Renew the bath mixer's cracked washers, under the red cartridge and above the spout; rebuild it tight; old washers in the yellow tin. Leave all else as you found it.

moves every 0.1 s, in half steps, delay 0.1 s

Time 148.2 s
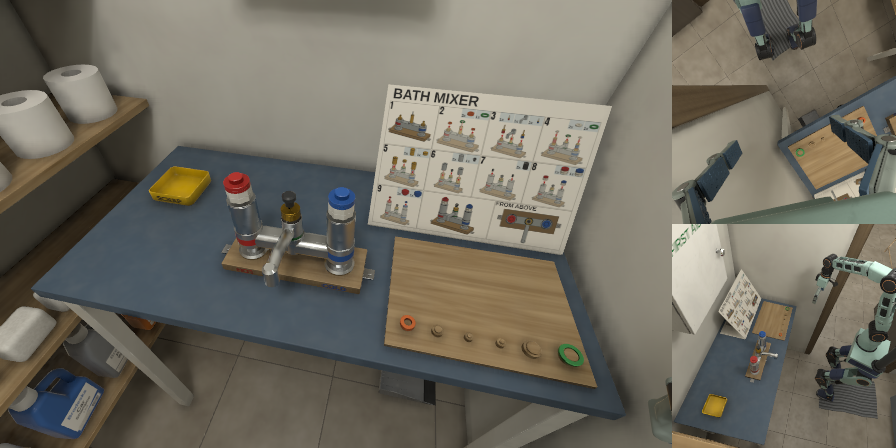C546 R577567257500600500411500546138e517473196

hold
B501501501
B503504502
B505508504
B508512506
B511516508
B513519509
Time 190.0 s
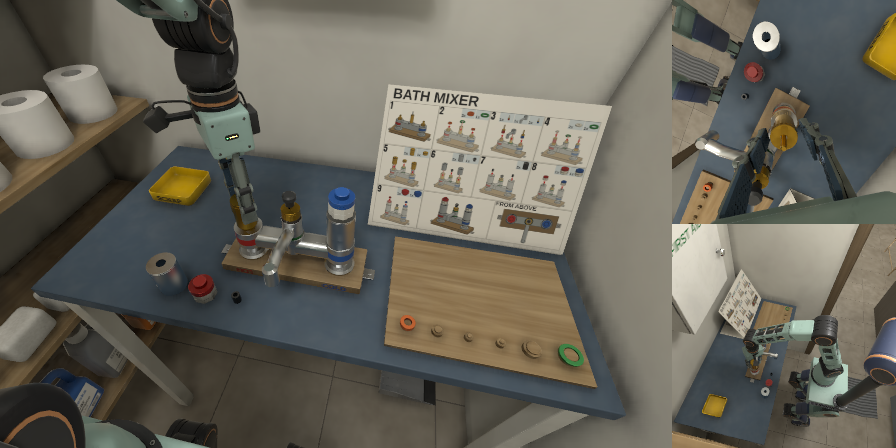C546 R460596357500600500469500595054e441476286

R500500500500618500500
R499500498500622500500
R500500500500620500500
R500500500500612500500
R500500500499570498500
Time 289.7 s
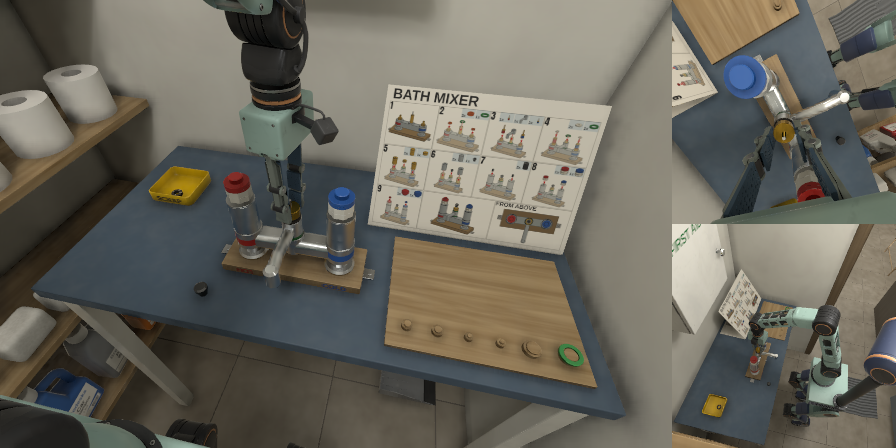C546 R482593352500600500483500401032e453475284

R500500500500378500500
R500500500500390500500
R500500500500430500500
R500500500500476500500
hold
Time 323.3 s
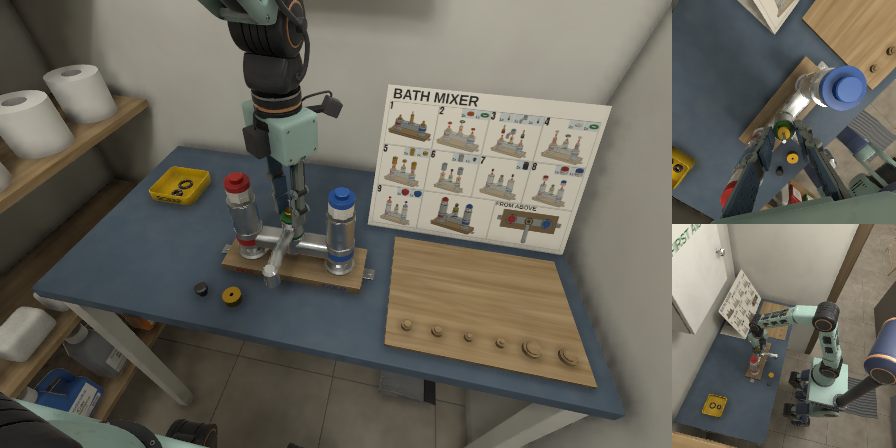C546 R482595352500600500569500428040e458475283

R500494500
R500480500
R499460498500504500500
R493434493500512500500
R484416487500520500500
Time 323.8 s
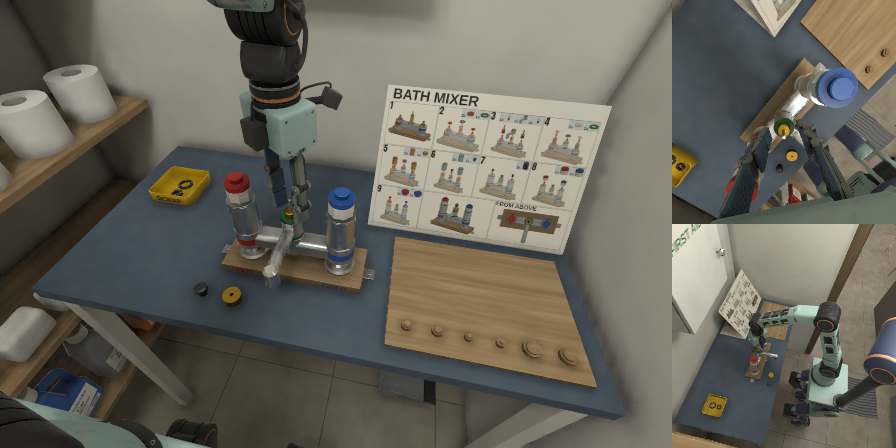C546 R481589352500600500568500426046e456473279

R468420476500526500500
R455438463500532500500
R442476452500536500500
R433510446498538501500
R435544448498540501500
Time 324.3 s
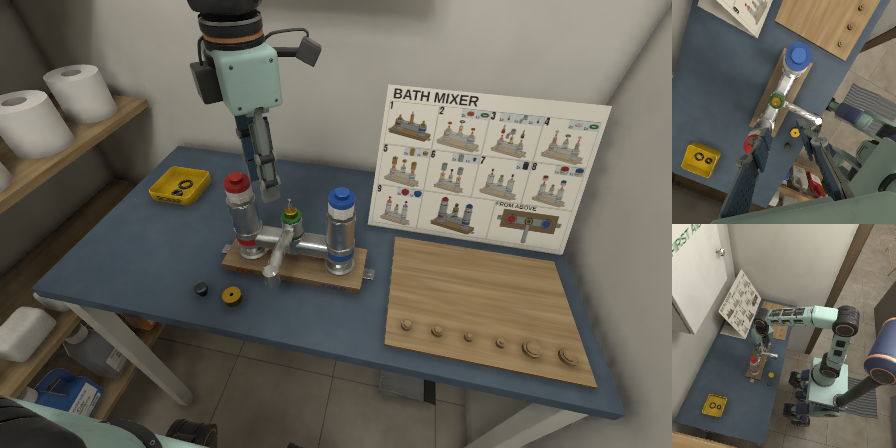C546 R470574343501600501544501410046e448470262

R445566456498542501500
R455582463498542501500
R462590470500540500500
R472594478500538500500
R479598483501538502500
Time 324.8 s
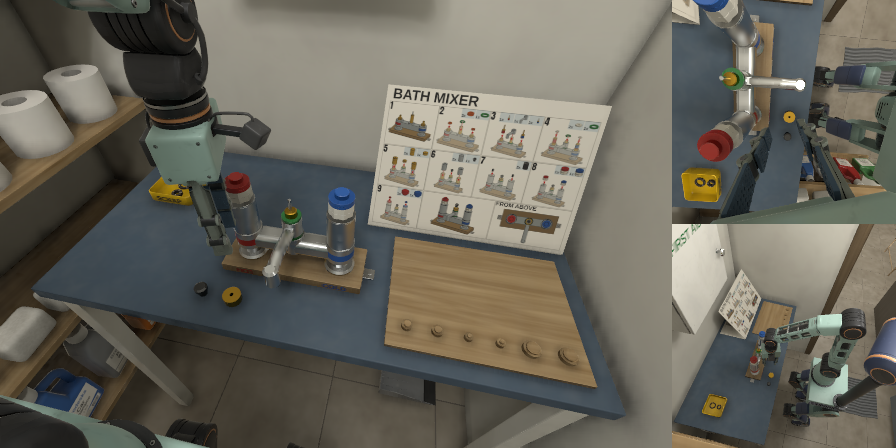C546 R457594332501600500508500400046e448470265

R486598490501534502500
R491592491500528500500
R497574495500520500500
R499552498503512500500
R500526500503506500500
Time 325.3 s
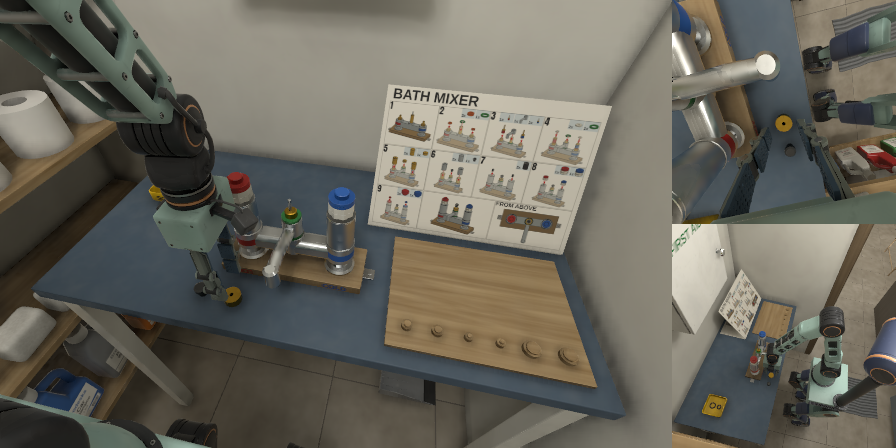C546 R454618330500600499482499402046e451474283

hold
R500500500500500500500
hold
R498502501
R498514501
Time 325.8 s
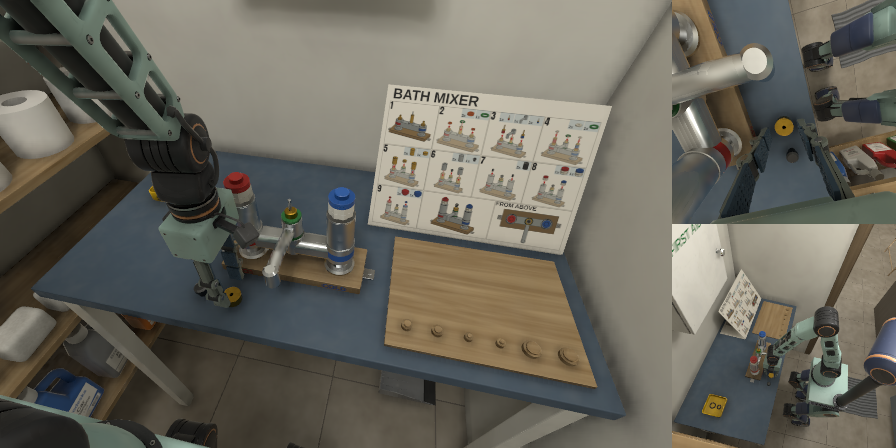C546 R454620330500600500480500402046e451475284

R498528501
R500534500
R500532500
R500518500
hold
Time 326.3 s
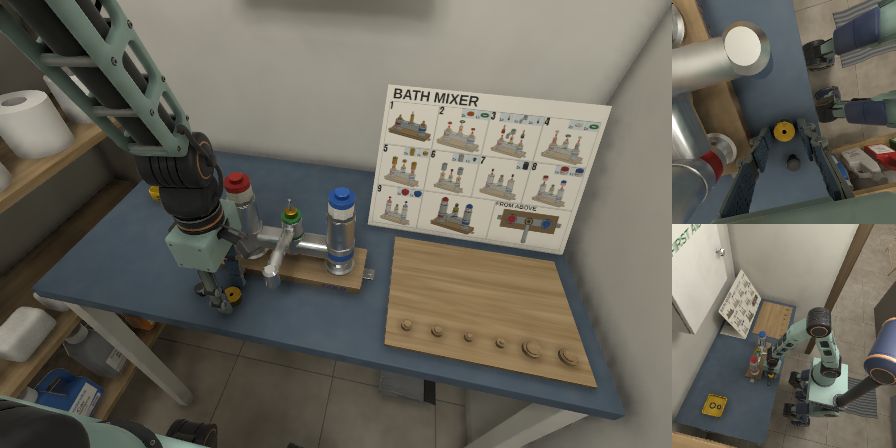C546 R454627330500600500480500402046e453478292

hold
R500500500500500500460
R500500500500500500460
R500500500500500500460
R500500500500500500460
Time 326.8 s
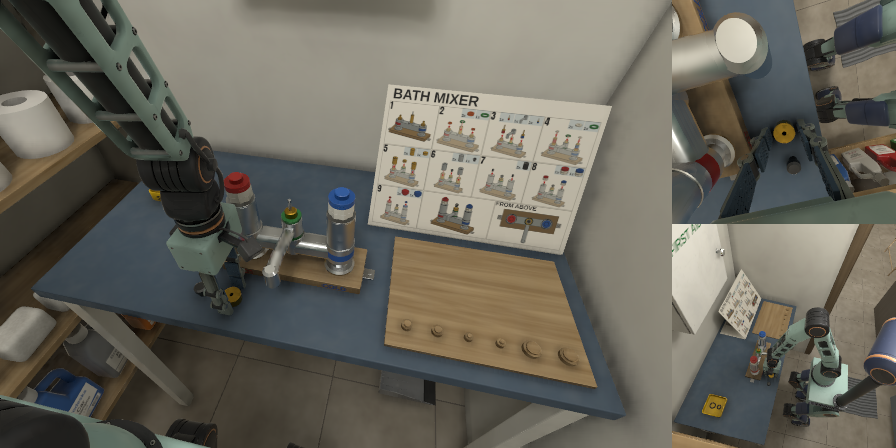C546 R454627330500600500480500402035e452478291

hold
hold
R500496500
R500480500500498500500
R502458499500492500500
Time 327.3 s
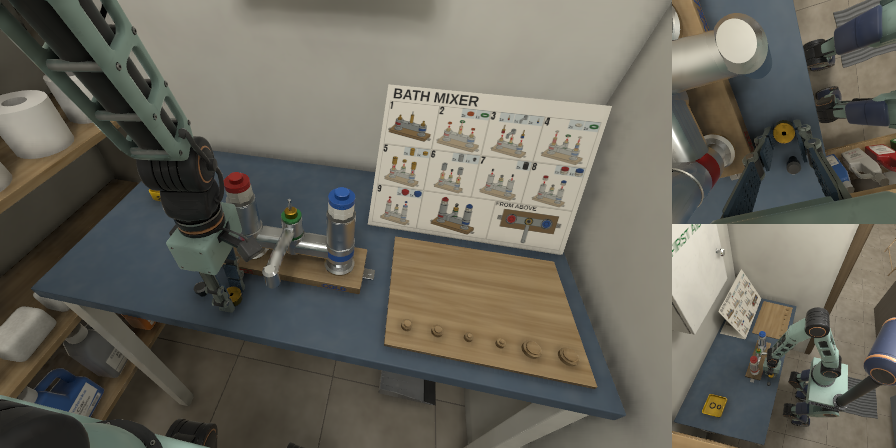C546 R454627330500600500480500402033e452477290

R503430500500484500500
R506412505500474500500
R512400511500466500500
R518402512498462501500
R525402519497458500500
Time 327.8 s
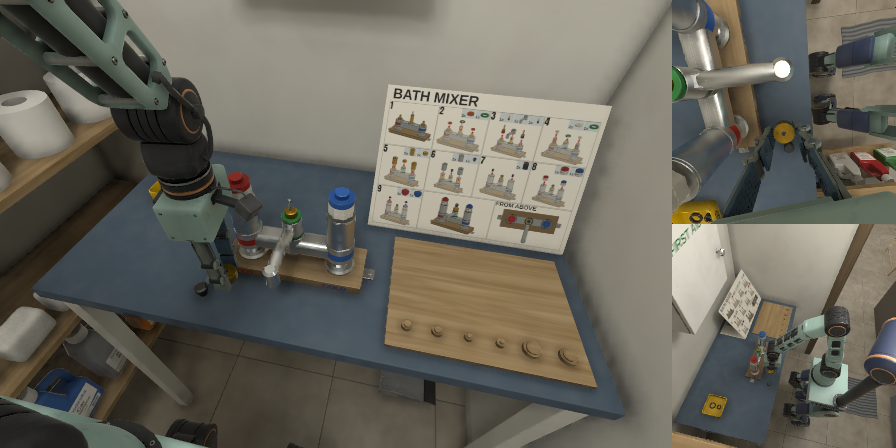C546 R456605332500600501502501400033e449471269

R533406526497456500500
R541412535498454501500
R551422542500454500500
R562434550500456500500
R568450555500458500500
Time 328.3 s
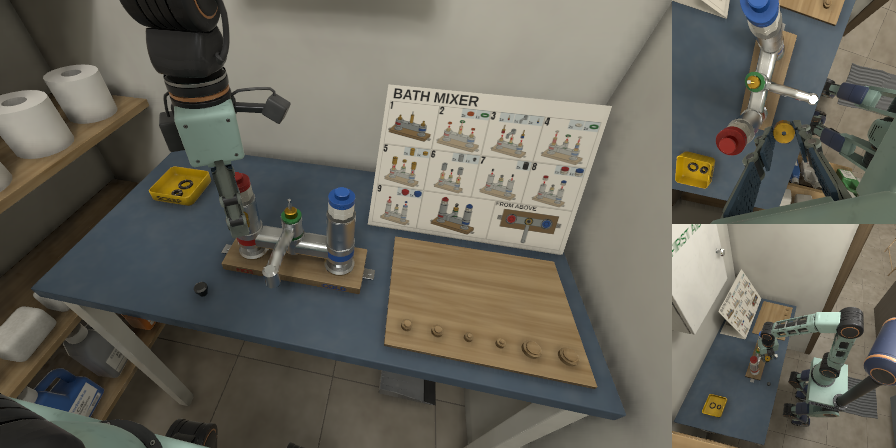C546 R467582340500600500543500409033e450470265

R568478555500460500500
R562504550499466498500
R543524533500474497500
R521534517502484499500
R505522504502492499500
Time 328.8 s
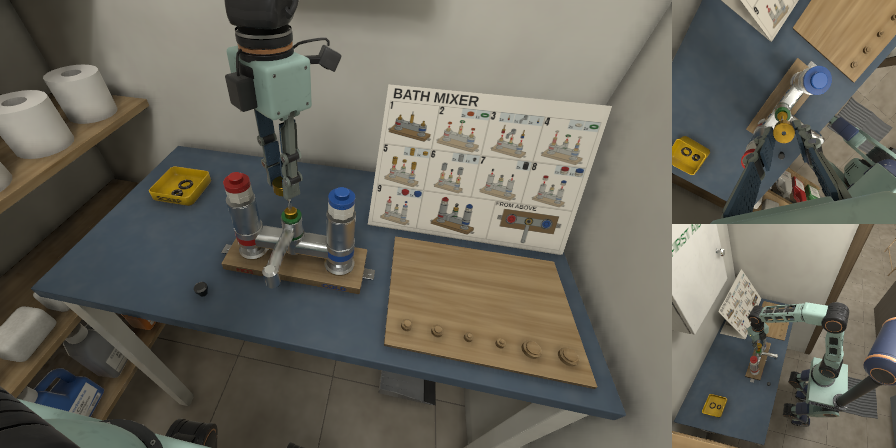C546 R482580352500600499568500427033e456473277

R501508502
hold
hold
R500512500
R498526501
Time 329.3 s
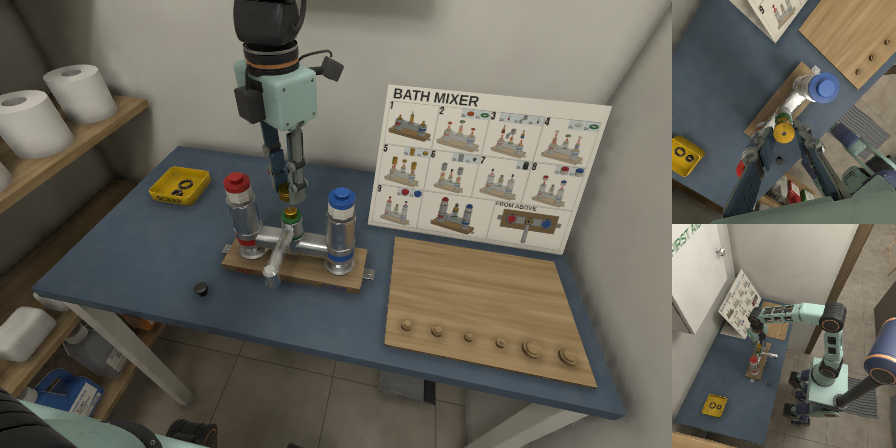C546 R482582352500600500570500428033e457473278

R498538501
R500538500
R502532499
R500522500
R500512500
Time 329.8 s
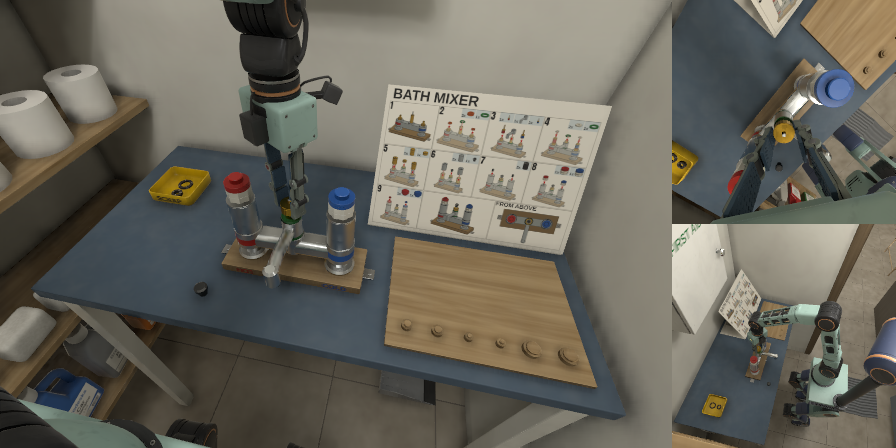C546 R482592352500600500570500428033e459475282

hold
hold
R500500500500550500500e488500504
R500500500502600499500
R500500500502616499500
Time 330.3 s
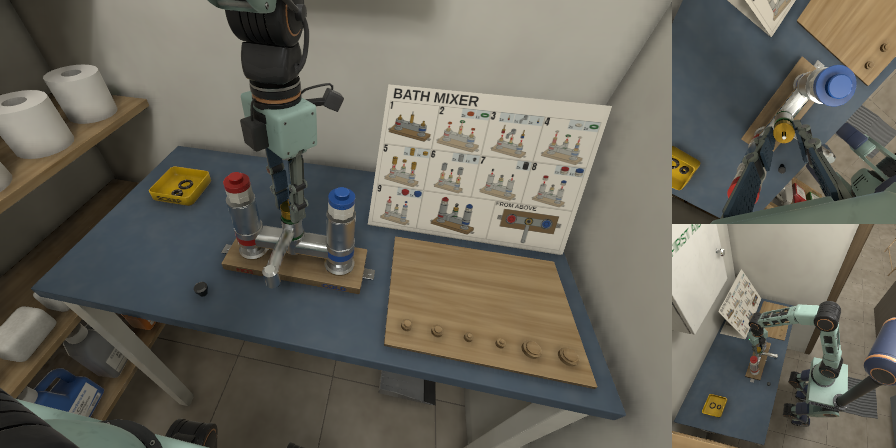C546 R482592352500600500549500413033e457475282

R500500500500620500500
R500500500500620500500
R500500500500618500500
R500500500500618500500
R500500500500620500500
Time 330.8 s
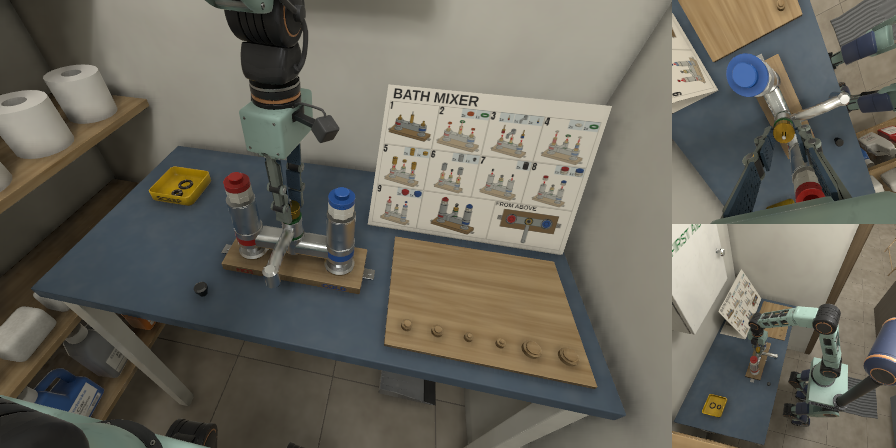C546 R482593353500600500444500417033e454475283

R500500500500618500500
R500500500500618500500
R500500500500620500500
R502500499499620498500
R502500499499620498500
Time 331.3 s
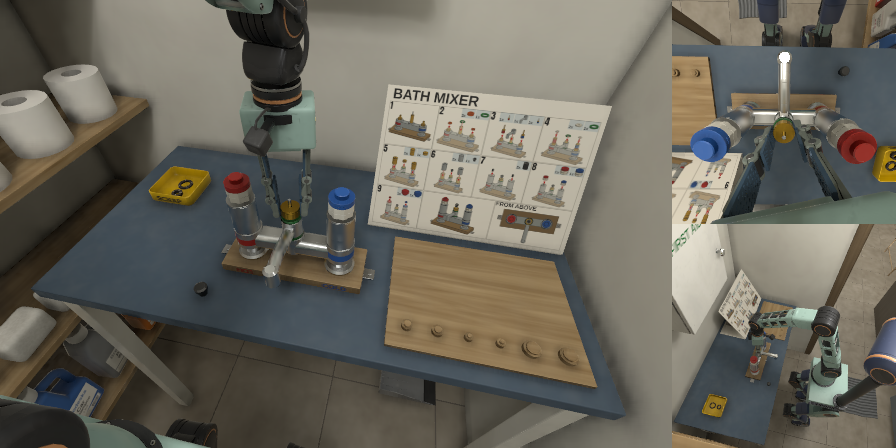C546 R482593353500600500401500514033e451475285

R502500499499620498500e479502508
R500500500499620498500
R500500500499620498500
R500500500499618498500
R500500500499618498500
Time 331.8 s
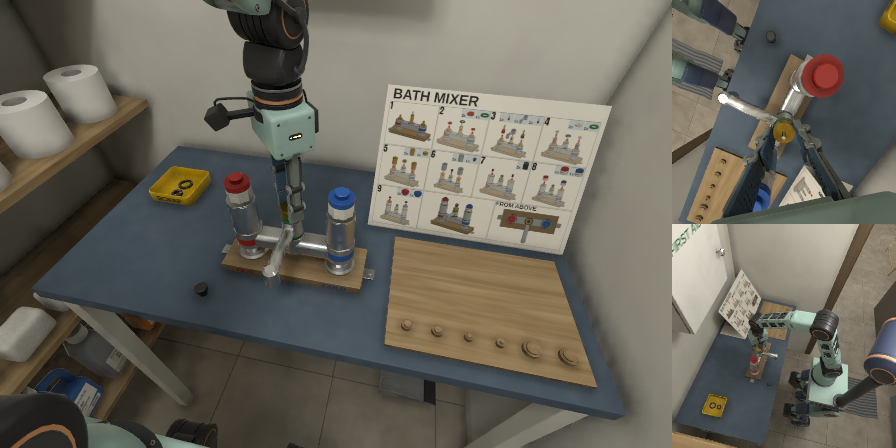C546 R482593353499600500470499595033e447476286

R500500500498618497500
R500500500497622500500
R500500500497622500500
R500500500499618498500
R500500500499622498500
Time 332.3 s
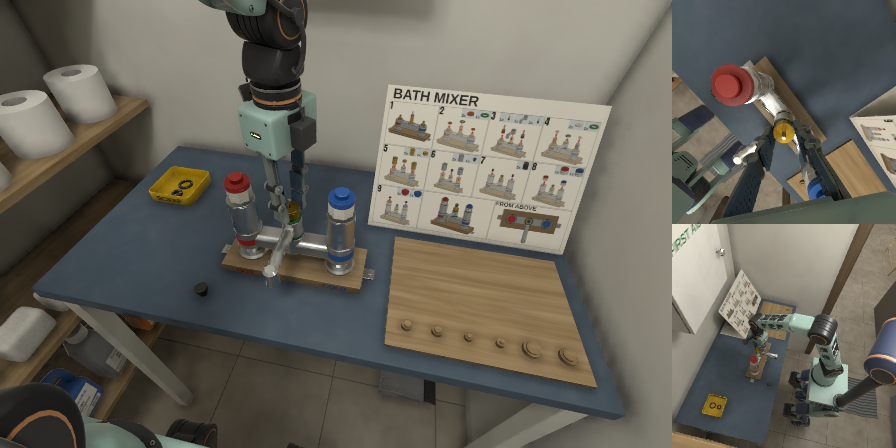C546 R482593352500600500572500569033e442477289

R500500500500612500500e473508514
R500500500500570500500
hold
hold
R500500500500500500500
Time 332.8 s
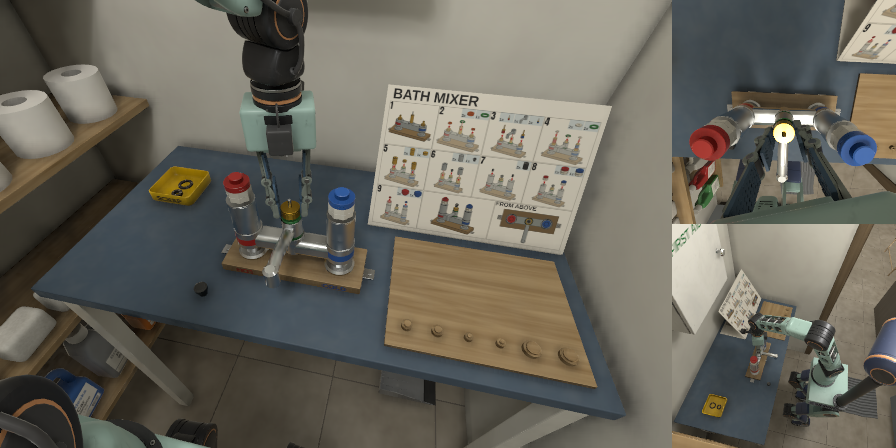C546 R482593352500600500599500511033e438478291

R500500500500498500513
R500500500500482500500
R500500500500458500500
R500500500500424500500
R500500500500396500500
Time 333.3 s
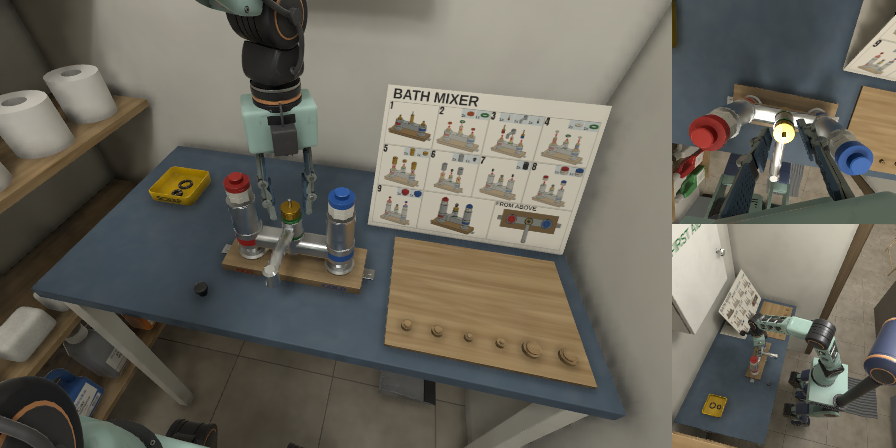C546 R482593352500600500591500542046e440477289

R500500500501382502500
R500500500501380502500
R502500499500382500500
R500500500500382500500
R500500500500380500500
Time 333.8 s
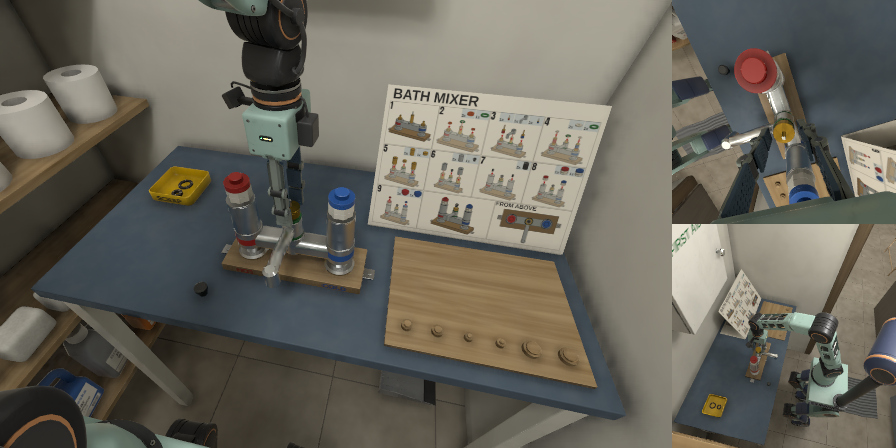C546 R482593352500600500503500600046e446476287

R500500500500380500500
R500500500498382501500
R500500500498380501500
R500500500500378500500
R500500500501380502500
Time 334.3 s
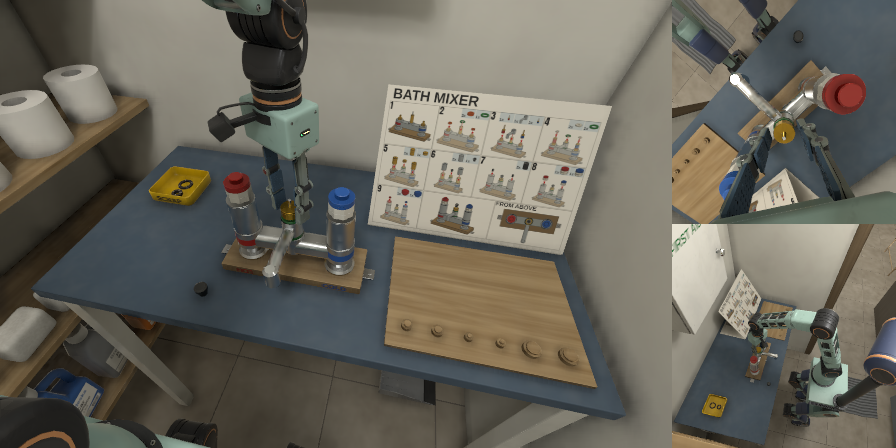C546 R482593353500600500411500546046e450475285

R500500500500380500500
R500500500500380500500
R499500498500384500500
R500500500500382500500
R500500500498380501500
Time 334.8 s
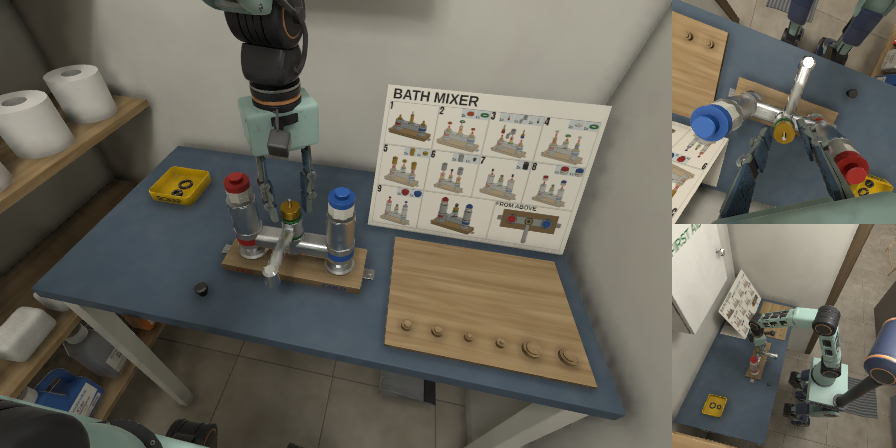C546 R482593352500600500420500440046e454475283

R500500500498380501500
R500500500500382500500
R500500500500388500500
R500500500500430500500
R498500501500474500500
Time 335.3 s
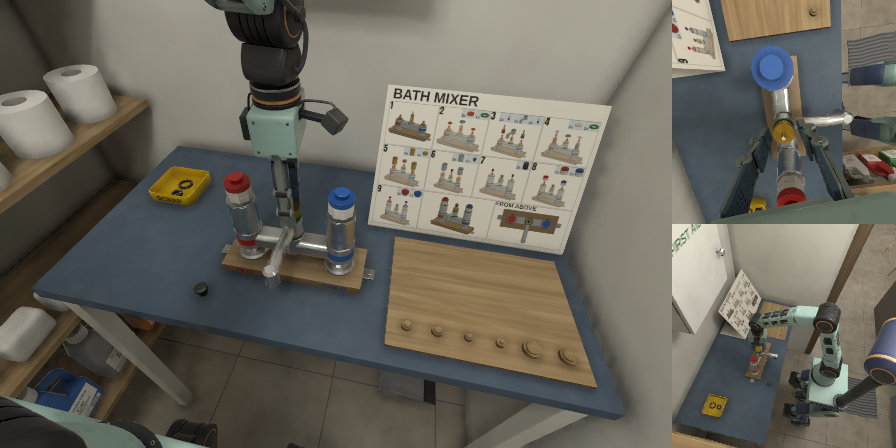C546 R482593353500600500504500400046e457475283

R500500500
hold
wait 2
R500500500500500500460
R500500500500500500460
R500500500500500500460
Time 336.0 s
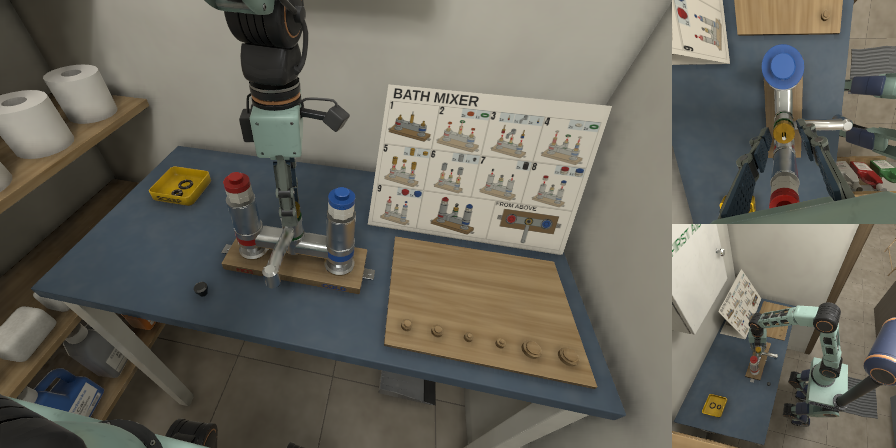C546 R482593353500600500506500400044e457475282

R500500500500500500460
hold
hold
R500500500500526500500
R500500500500574500500
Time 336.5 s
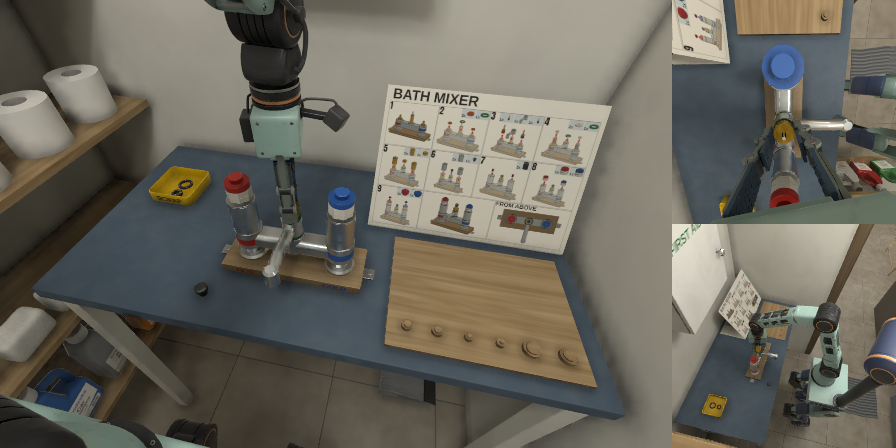C546 R482593353500600500503500400033e456475283

R500500500500608500500
R500500500500618500500
R500500500500620500500e482500505
R500500500502618499500
R500500500502620499500
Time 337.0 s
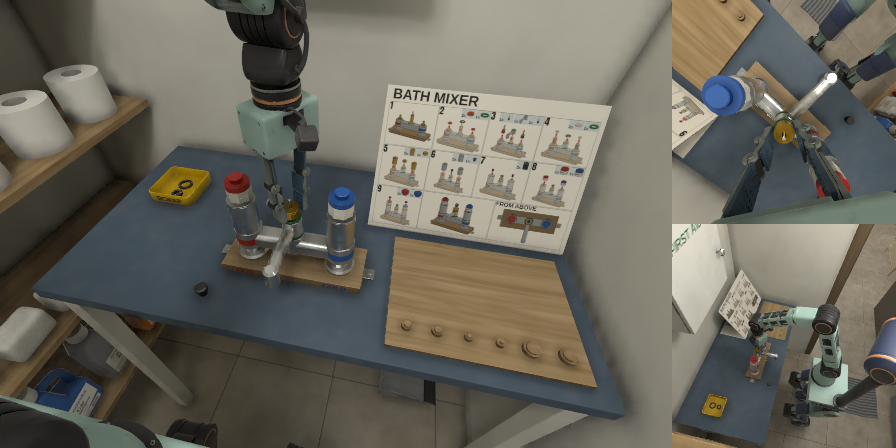C546 R482593352500600500424500435033e454475284

R500500500500622500500
R500500500500620500500
R500500500499618498500
R500500500499618498500
R500500500499620498500
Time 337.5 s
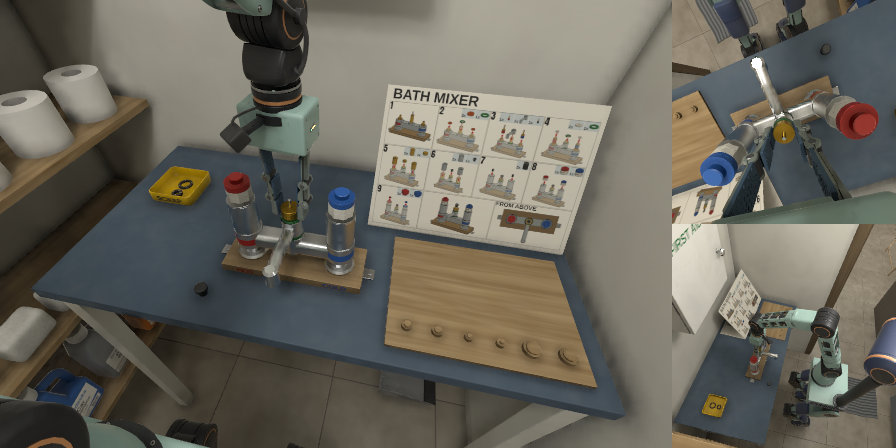C546 R482593352500600500408500540033e450475285

R500500500499622498500
R500500500499618498500
R500500500499620498500e477502509
R500500500499618498500
R500500500499620498500
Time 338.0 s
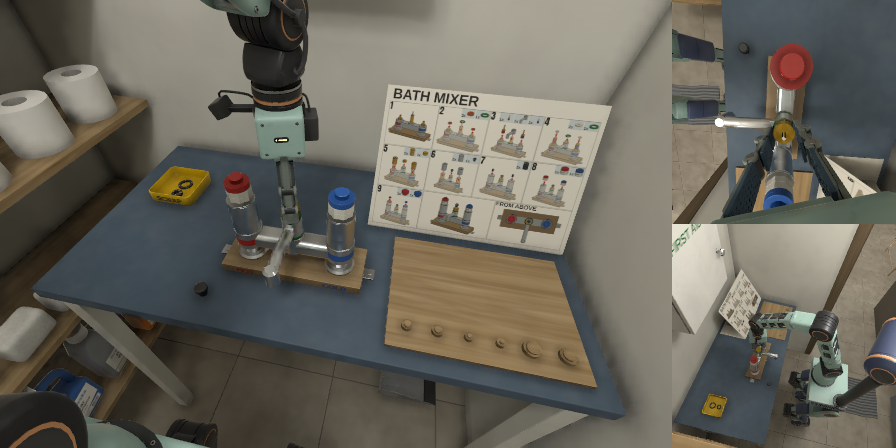C546 R482593352500600500508500600033e445476287

R500500500499620498500
R500500500497618500500
R500500500498620501500
R500500500500594500500
R499500498500546500500
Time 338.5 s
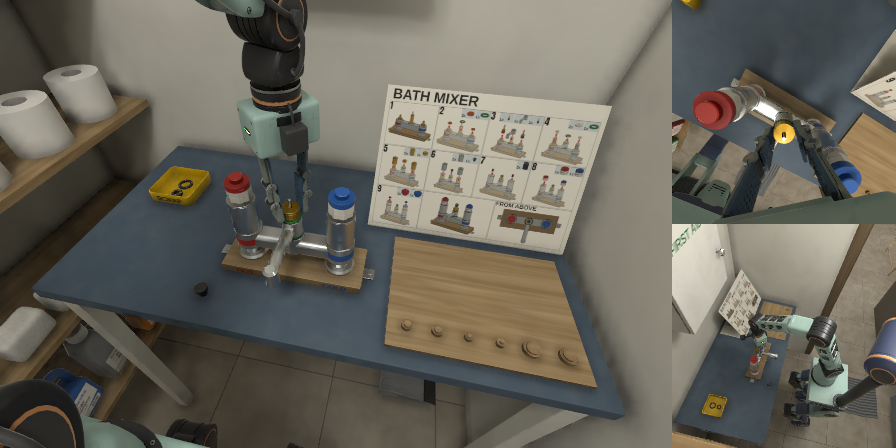C546 R482593353500600500592500538033e440477289

hold
hold
R500500500500480500513
R500500500500456500500
R500500500500422500500
